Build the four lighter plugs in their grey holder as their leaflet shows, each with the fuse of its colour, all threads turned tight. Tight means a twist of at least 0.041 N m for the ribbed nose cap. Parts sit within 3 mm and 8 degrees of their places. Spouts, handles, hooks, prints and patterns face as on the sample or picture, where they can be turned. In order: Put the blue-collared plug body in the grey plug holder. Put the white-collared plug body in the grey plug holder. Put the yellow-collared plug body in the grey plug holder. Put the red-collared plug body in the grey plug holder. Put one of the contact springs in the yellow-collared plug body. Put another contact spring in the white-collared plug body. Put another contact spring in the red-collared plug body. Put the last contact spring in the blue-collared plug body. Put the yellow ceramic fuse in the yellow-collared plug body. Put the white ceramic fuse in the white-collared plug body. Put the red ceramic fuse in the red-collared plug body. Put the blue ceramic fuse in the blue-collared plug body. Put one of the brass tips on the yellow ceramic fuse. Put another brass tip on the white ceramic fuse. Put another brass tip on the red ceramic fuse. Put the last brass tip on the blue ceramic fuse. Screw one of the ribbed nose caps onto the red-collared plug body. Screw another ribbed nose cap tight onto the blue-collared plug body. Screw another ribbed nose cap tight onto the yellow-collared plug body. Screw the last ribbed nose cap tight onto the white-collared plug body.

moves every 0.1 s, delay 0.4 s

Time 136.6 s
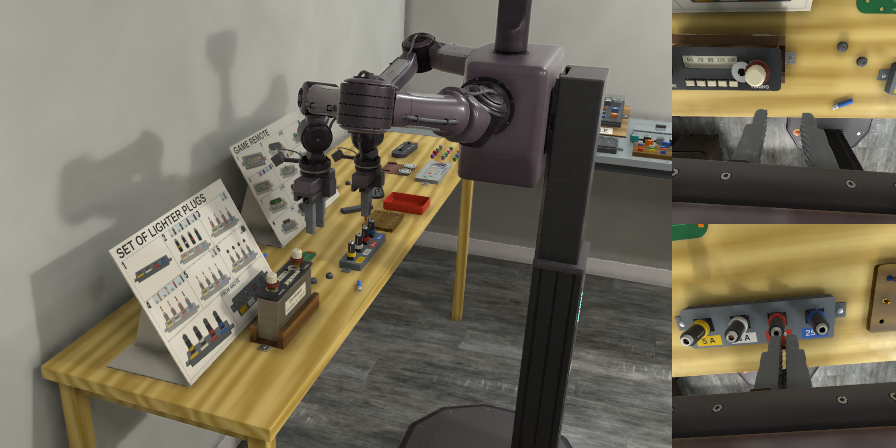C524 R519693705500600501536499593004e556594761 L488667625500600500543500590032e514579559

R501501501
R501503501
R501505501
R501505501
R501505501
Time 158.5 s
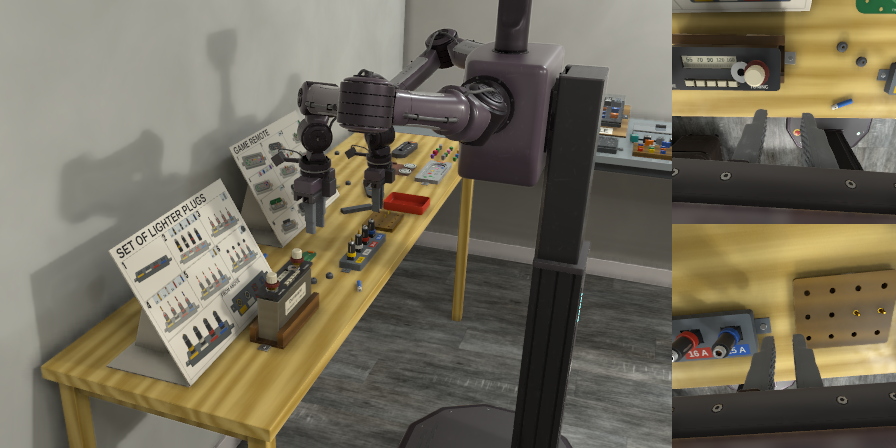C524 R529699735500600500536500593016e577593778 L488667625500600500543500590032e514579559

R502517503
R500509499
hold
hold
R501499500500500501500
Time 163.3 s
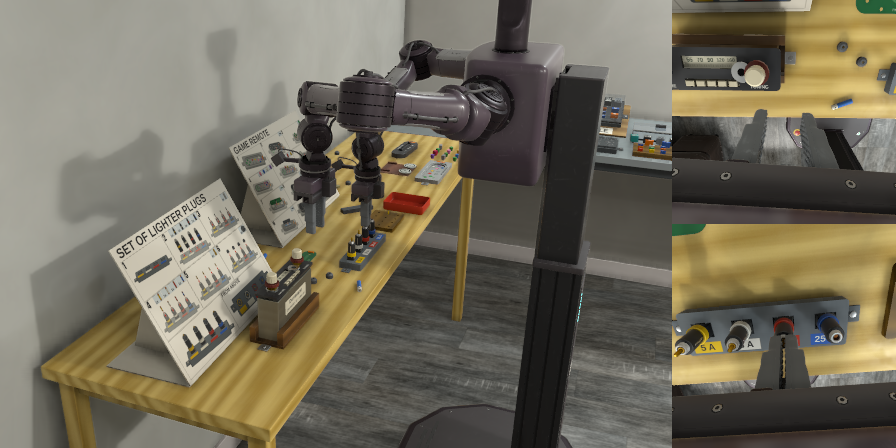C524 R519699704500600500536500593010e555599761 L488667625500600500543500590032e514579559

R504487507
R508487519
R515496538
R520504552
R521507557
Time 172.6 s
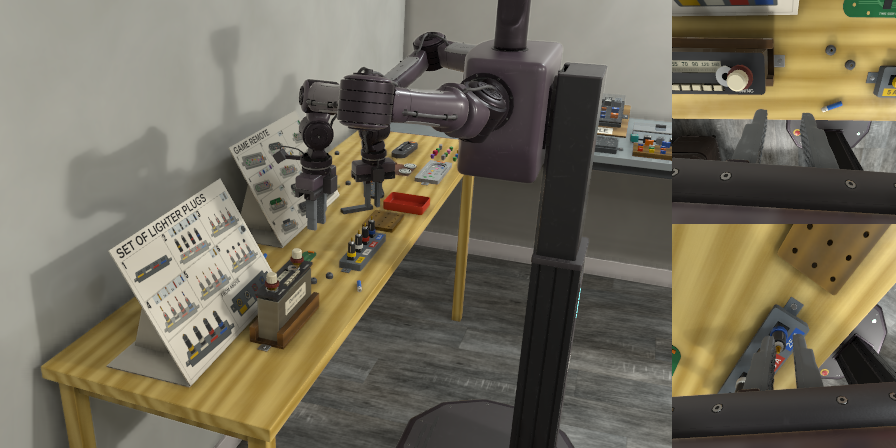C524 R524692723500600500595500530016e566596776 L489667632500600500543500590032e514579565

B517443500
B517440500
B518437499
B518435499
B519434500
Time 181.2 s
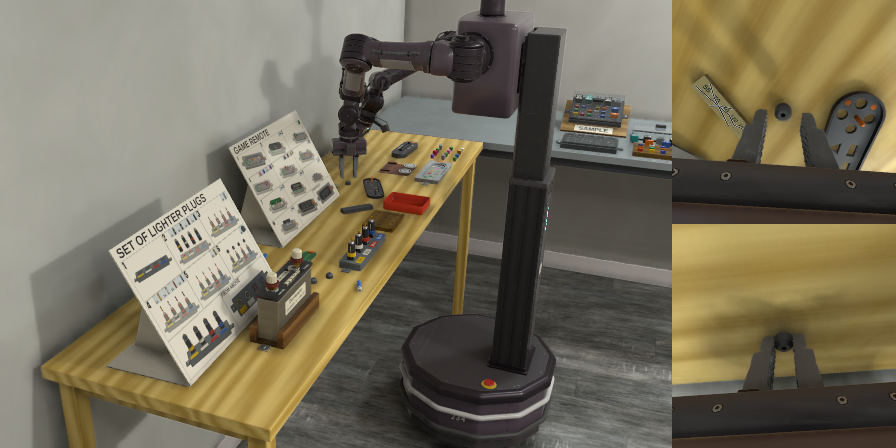C524 R510714907464592514464500407017e600615916 L508710831500600500599500517032e514596771

hold
hold
hold
hold
hold
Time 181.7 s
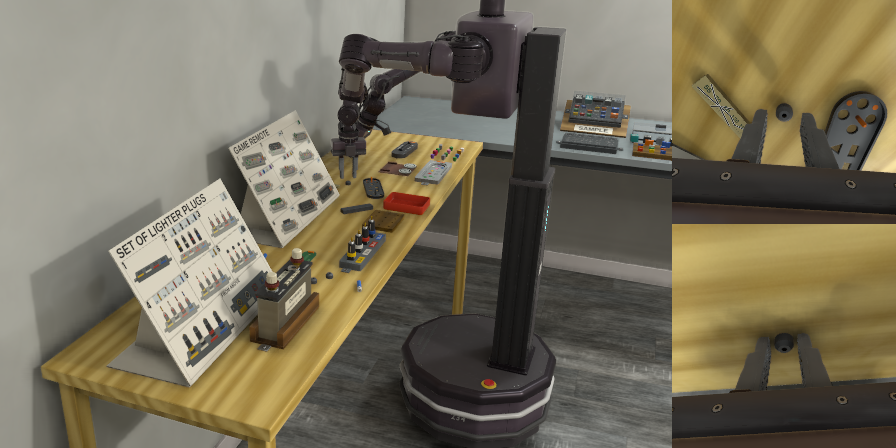C524 R510715907464592514463500407032e600615916 L507710831500600500599500517032e514596771

R500498499500493498500
R500498498499486495500
R500498498498478490500
R501499498498470486500
R501498498500465485500
R502499498502463485500e461490480
R503499499504463485500
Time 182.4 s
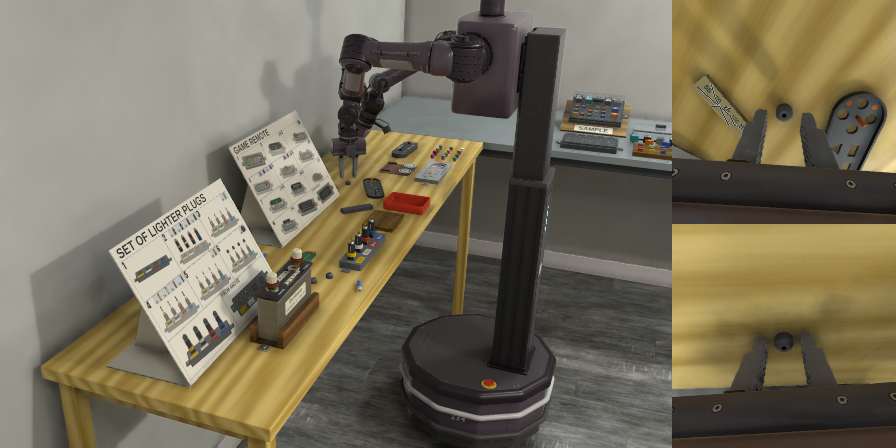C524 R510715907466593510474500404032e599615916 L507710831500600500599500517032e514596771

R502498500506463486500
R501498499505461492500
R501499498502460498500
R503499499500469500500
R503499500500480500500
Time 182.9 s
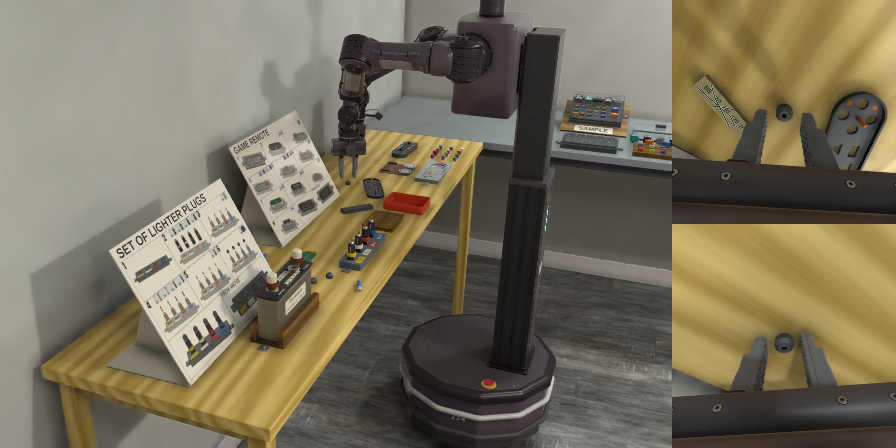C524 R511716907492600497539501408032e582610907 L507711831500600500599500517032e514596771

R501499500501490500500
hold
R501499498500500500500
R501499498
R501499498500500500500
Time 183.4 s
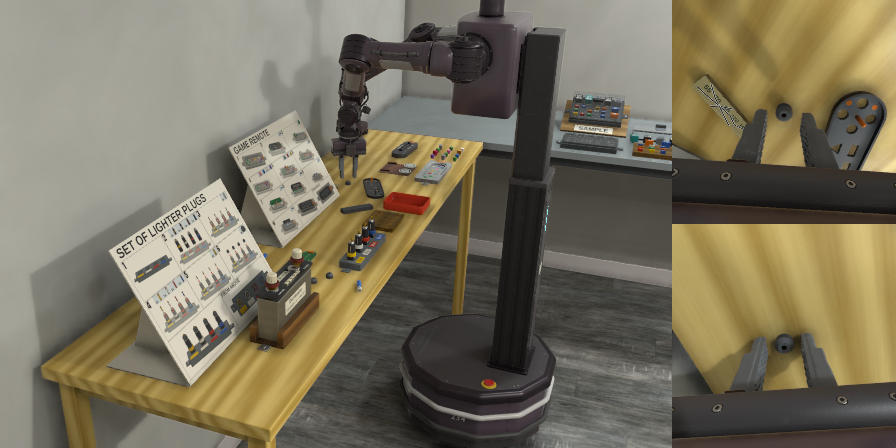C524 R511715907500600500585500447032e575607902 L507710831500600500599500517032e514596771

hold
R502501499
R502502499500500500482
hold
hold
hold
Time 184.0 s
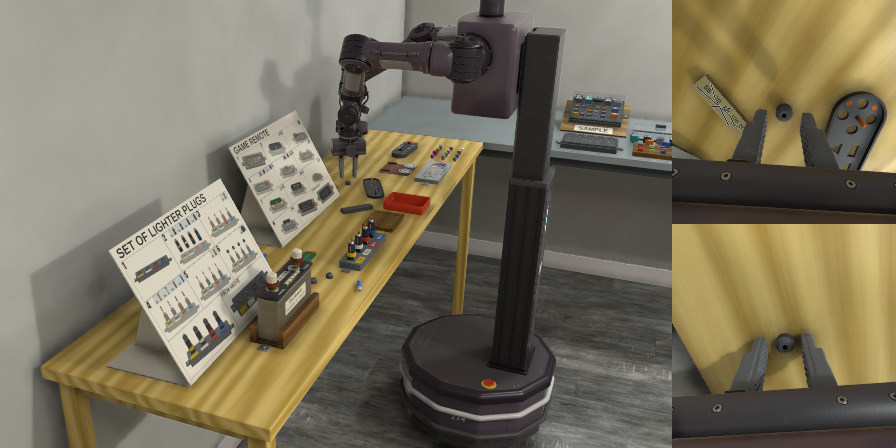C524 R511715907500600500587500450032e575607902 L507710831500600500599500517032e514596771

hold
hold
hold
hold
R501491498500496500496e497492497 L501491499500494500500
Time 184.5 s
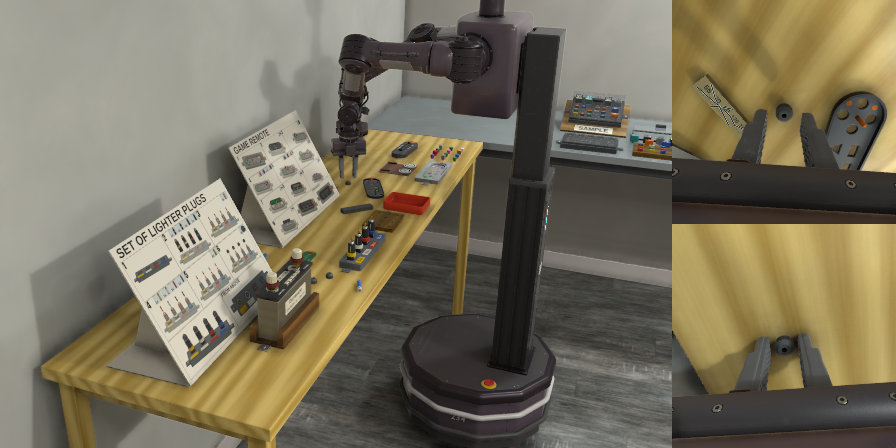C524 R511716907500600500587500450019e575607902 L507710831500600500599500517032e514596771

R501482498500490500500 L501484498500486500500
R502472498500479500500 L501489498500479500500
R502467499500468500500 L502499497500475500500
R501464499500464500500 L501507498500480500500
R501465498500465500500e503481503 L500512499500489500500
R501473499500473500500 L501509499
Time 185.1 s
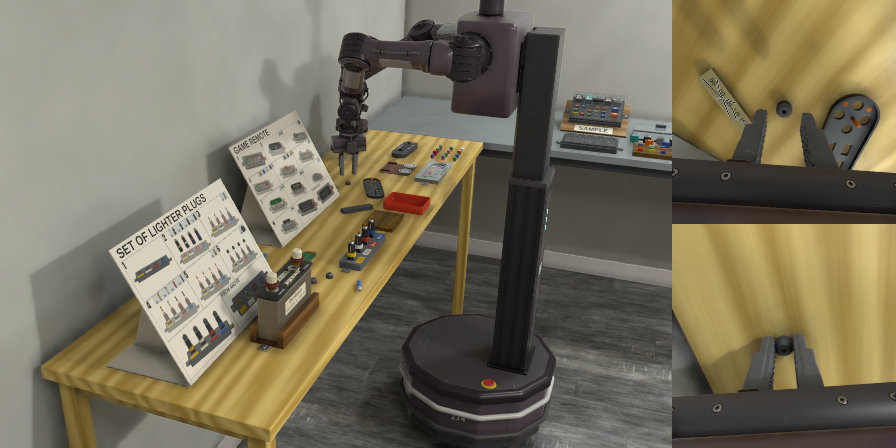C524 R510712907500600500590500456017e575603903 L507707831500600500596500527032e513595769

R502483499500482499500 L501503499
R502491499501491499500
hold
hold
hold
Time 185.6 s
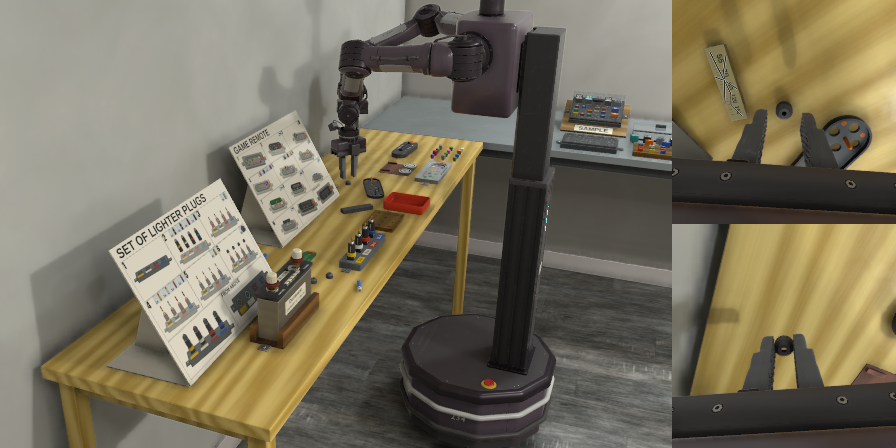C524 R511695907499600500599501515017e579591906 L508710831500600499584500554032e513600769

L501506499
L501512499501499500500
L501512499
L500509498
L500505498
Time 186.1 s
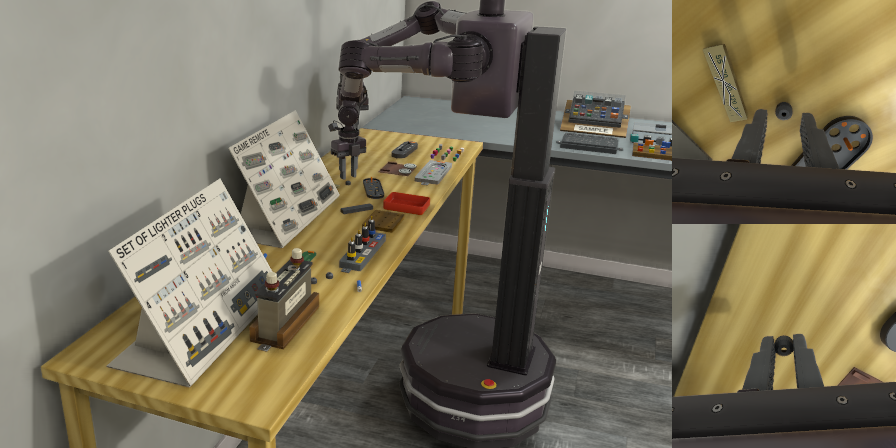C524 R511693907500600500597500523017e578590906 L508710831500600500585500553032e513600769

L501501499
hold
L501499499500500500483
hold
hold
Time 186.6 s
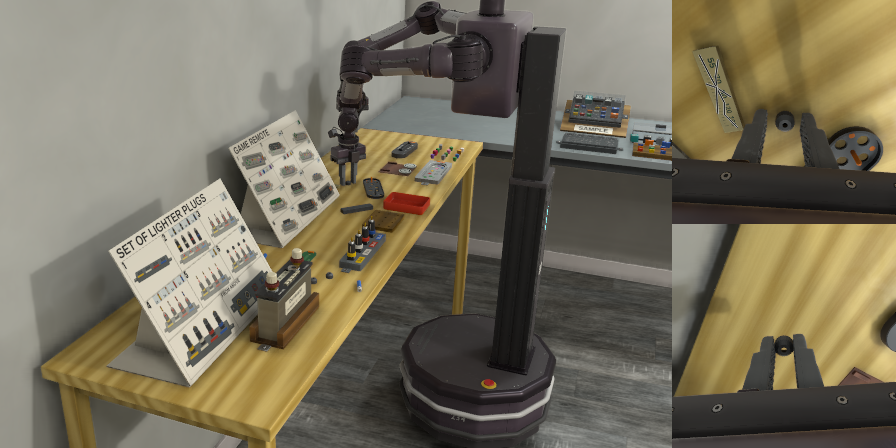C524 R511693907500600500597500523017e578590906 L507716831500600500584500554032e514604769

hold
hold
L501499499500500501495
hold
hold
hold
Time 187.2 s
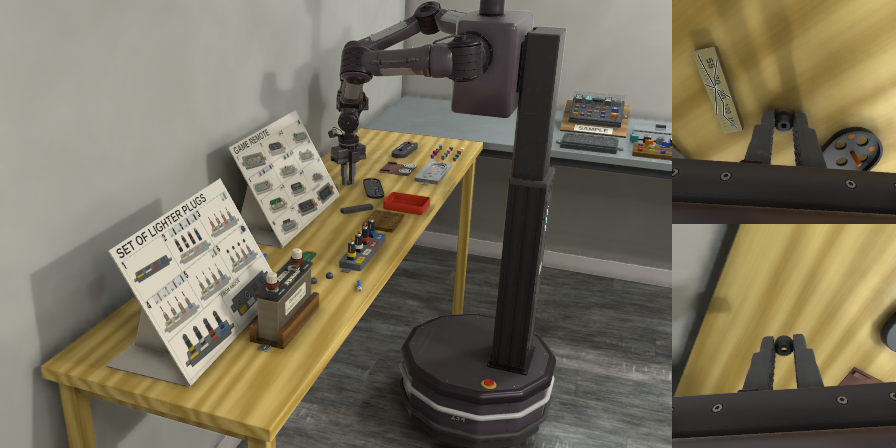C524 R511693907500600500597500523017e578590906 L507716831500600500584500554018e514604769

L501490498500498499500e499494501
L501478498500494499500e497488498
L500466498500487500500e496484493
L500460499500481500500e496484491
R501499498 L500466498500483500500e497486493
L501477498500489500500
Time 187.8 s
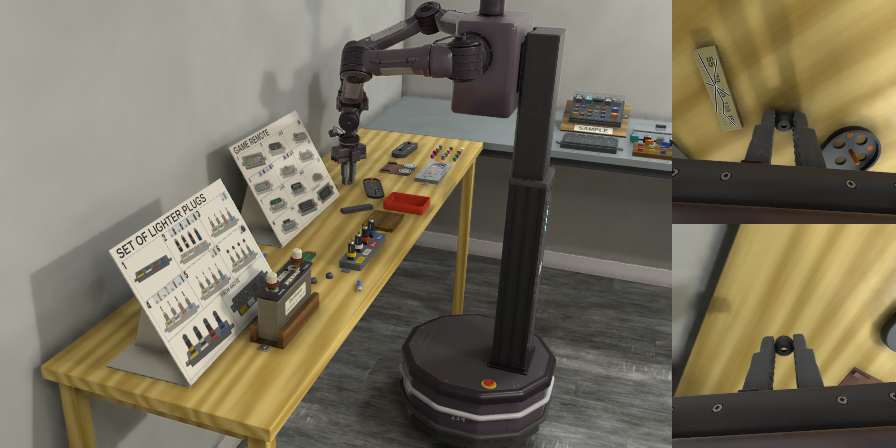C524 R511693907500600500597500523017e578590906 L508715831500600500583500555017e513603769

L501488499500494500500
hold
L500499499
hold
B500501500
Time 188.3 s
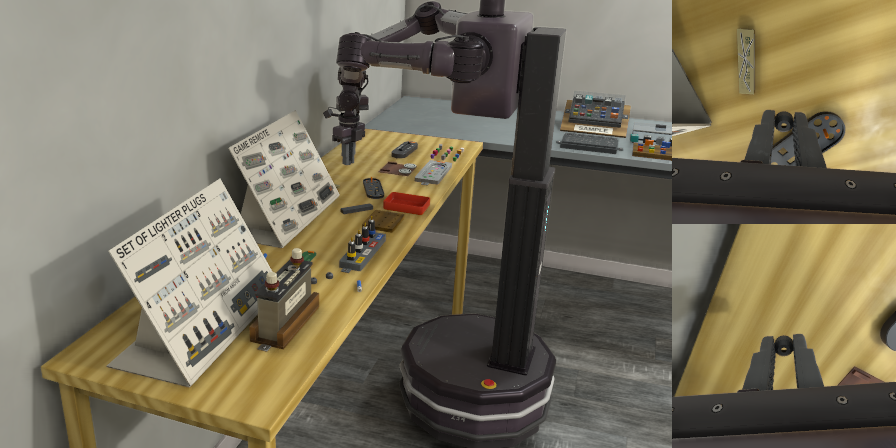C524 R511693907500600500597500523017e578590906 L507697831500600500566500575017e511594764

B498505500
B495512500
B490520501
B486528501
B483536501
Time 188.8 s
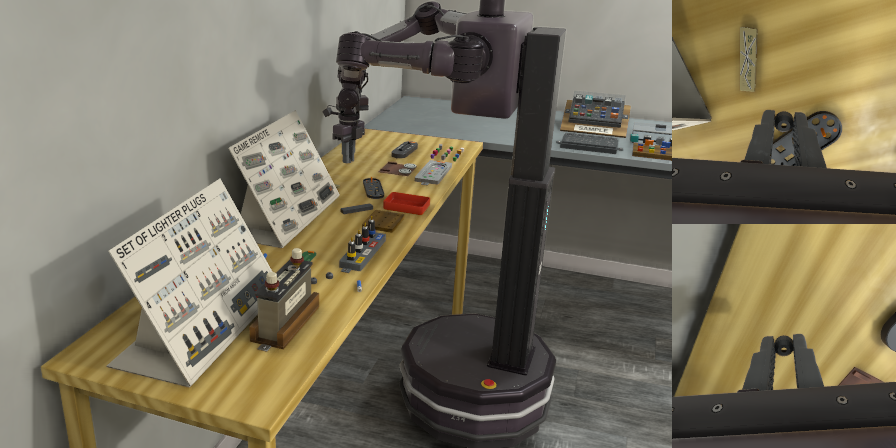C524 R511693907500600500597500523017e578590906 L507696831500600500565500576017e511594764

B481543501
B478548502
B476553502
B474556502
B473559501
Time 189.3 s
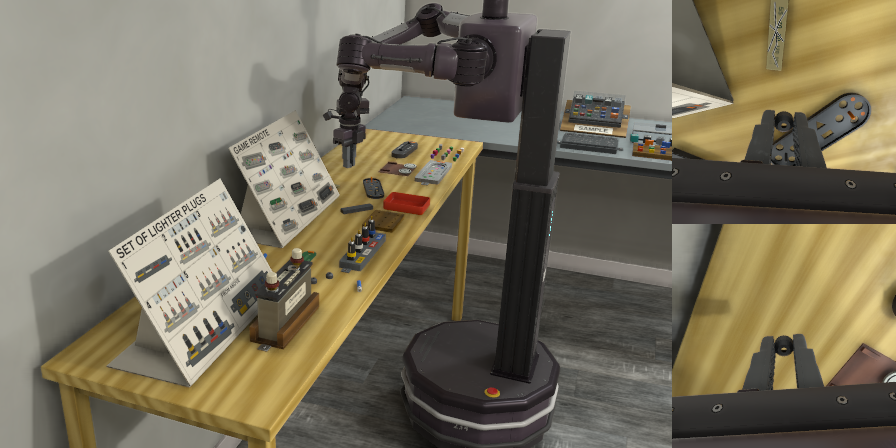C524 R511693893500600500597500523017e579590892 L508696817500600500564500576017e512594749

B472560501
B472561502
B472560502
B473558502
B475555502
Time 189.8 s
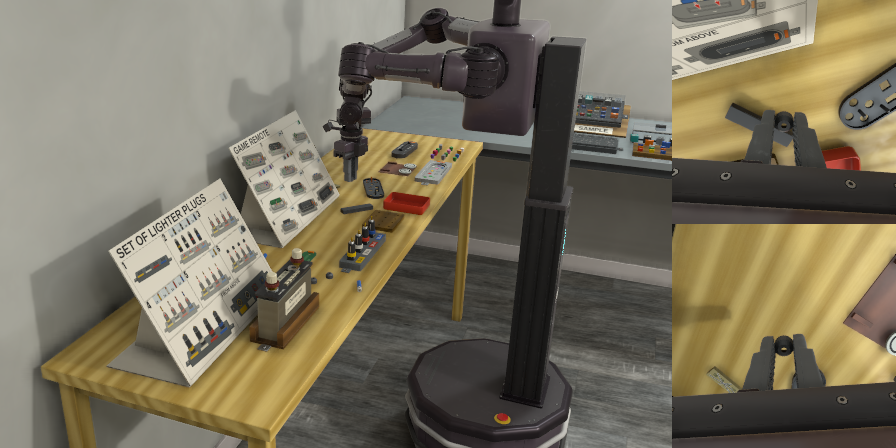C524 R512693859500600500597500524017e580590858 L509697783500600500564500577017e514594716

B477551502
B479546501
B481540501
B484534501
B488526501
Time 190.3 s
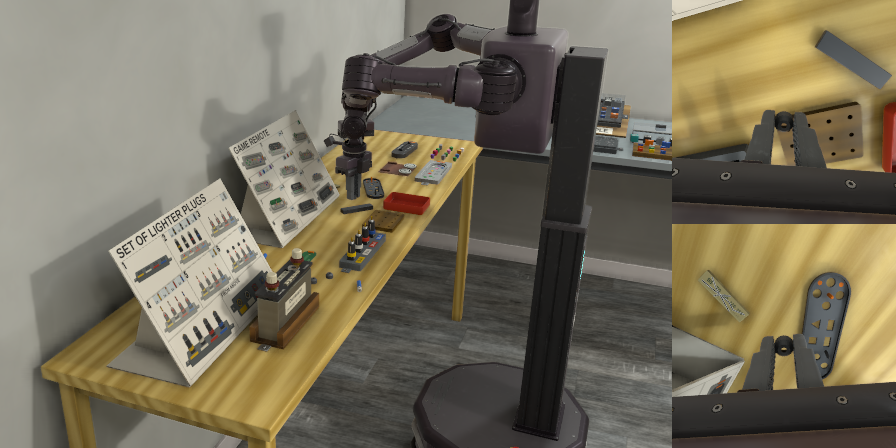C524 R513693821500600501597500525017e581590822 L511696745500600500563500577017e516594679

B492518500
B496509500
hold
hold
hold
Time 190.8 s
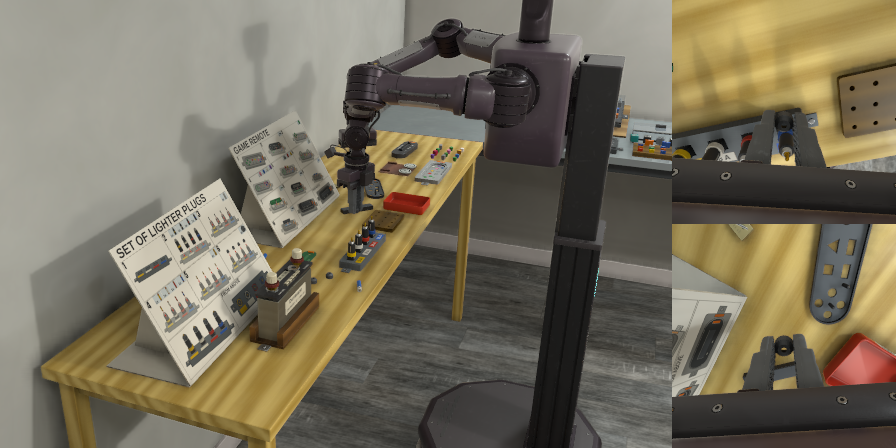C524 R514693797500600501597500525017e582590798 L512696721500600500563500578017e518594656

hold
hold
hold
hold
hold
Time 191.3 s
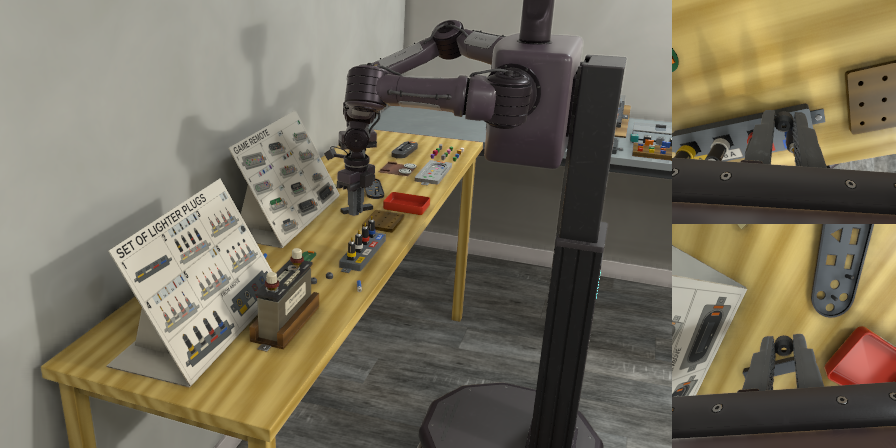C524 R514694796500600500597500525017e582590796 L512697720500600500563500578017e518594653

hold
hold
L504495490500498500500
L508491480500497500500
L512489469501495500500
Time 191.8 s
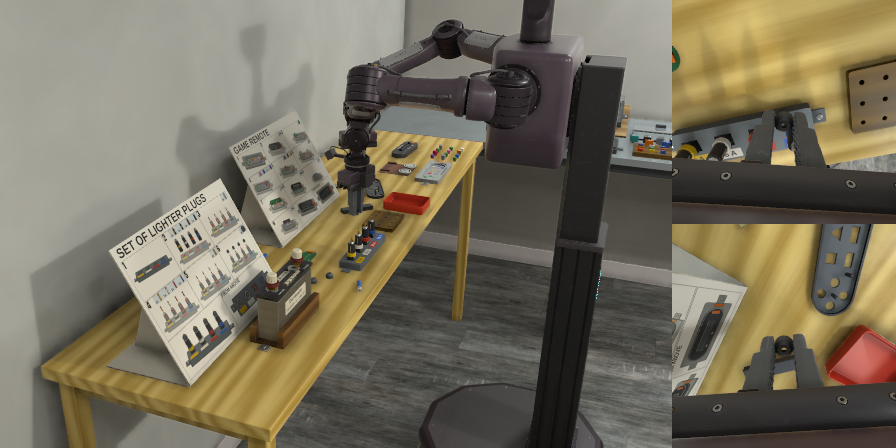C524 R514693795500600501597500525017e582590796 L512696719500600500563500578017e518594653

L514490463500493500500
L511499472500494500500
L506508486500497500500
L503508495
hold
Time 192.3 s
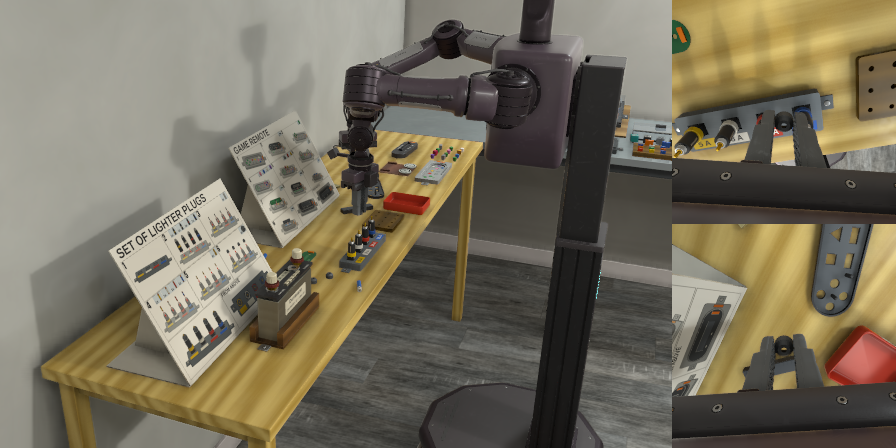C524 R514693796500600500597500525017e582590796 L515693712500600500559500581017e516592644

hold
hold
L501501498500494500500
L500503498500489500500
L500504499500489500500e500502503
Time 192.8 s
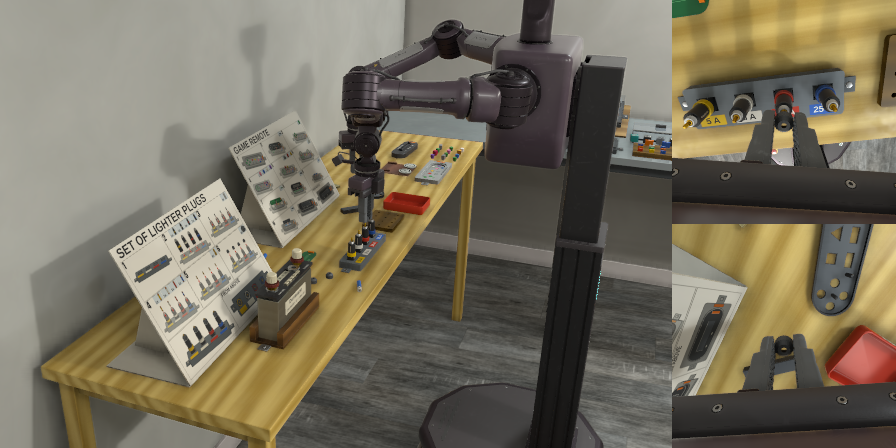C524 R514693795500600500597500525017e582590796 L519695704500600500555500584017e515593638

L501505499500490500500
L501505499500490500500
L501505499500492500500
L500504499500496500500
L501504499500503500500
